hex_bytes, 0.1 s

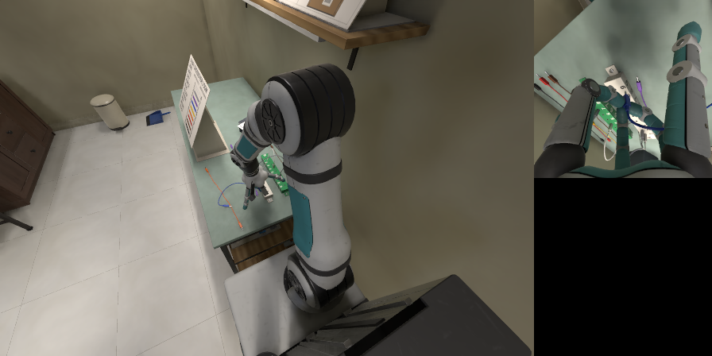R -26 697 500, 21 97 14, -55 0 84, 3, tips 0 -10 132, 103 -34 138, 7 11 133, -4 5 130, -100 -32 139. Base. Head -25 51. Camera 780, 0 78 63, 100 0 0

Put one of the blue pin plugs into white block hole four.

7F08676C080D8A1839FFF8008008007EE80780A80080080080080080081880880F800800800800800
